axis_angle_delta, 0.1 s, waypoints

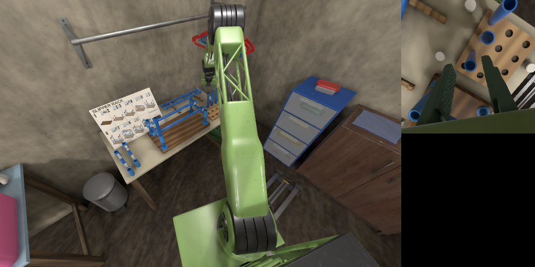R 1016 -245 192, 23 -11 -97, -41 -91 0, 38. Base. Camera 14 169 890, 62 -22 -75, -33 -95 0

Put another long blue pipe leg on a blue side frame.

position: 0.0 -0.1 -2.9; rotation: -0.16 0.98 -0.08 0.2
base: 0.0 0.1 0.0
